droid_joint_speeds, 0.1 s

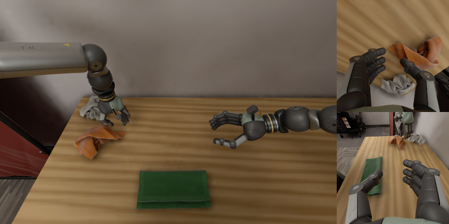R joints 87 84 -104 123 -25 37 141, 425 -170 1001, 7 91 -41, 100 -4 7, 47, tips 0 -33 145, 23 31 147, 0 32 146, -23 31 147. L joints 108 37 -118 100 -72 10 92, 539 229 915, 0 3 -100, -51 86 2, 33, tips 0 26 145, 23 -24 147, 0 -25 146, -23 -25 146. Torso joints 720. Base. Head 0 49. Camera 133 -1 1443, 66 0 -75, 0 -100 0

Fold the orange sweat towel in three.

[0.00, 0.00, 0.00, 0.01, 0.00, 0.00, 0.00, 0.63, 0.000, 0.000, 0.000, 0.000, 0.000, 0.000, 0.000, 0.000, 0.000, 0.000, 0.000, 0.000, -0.13, -0.02, 0.05, -0.18, -0.02, 0.00, 0.41, 0.82, 0.000, 0.000, 0.000, 0.000, 0.009, 0.000, 0.000, 0.016, 0.000, 0.000, 0.015, -0.005, 0.000, 0.000, 0.000, 0.00, 0.00, 0.00]
